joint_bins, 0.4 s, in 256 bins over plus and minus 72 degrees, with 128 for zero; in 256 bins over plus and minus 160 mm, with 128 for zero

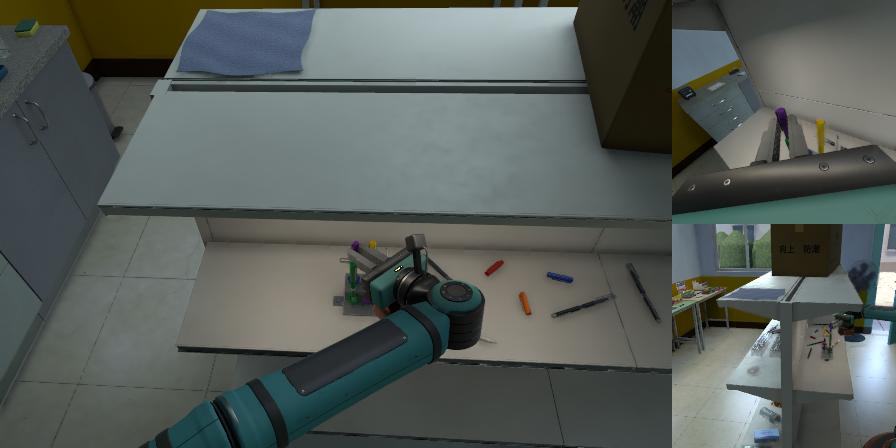R joints 22 -12 111 75 95 82, 551 34 193, 24 94 -24, 97 -26 -5, 12. Base. Camera 69 -292 923, 53 41 -74, 58 -82 -4

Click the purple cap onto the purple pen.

129 128 127 124 127 125 1 128 128 128
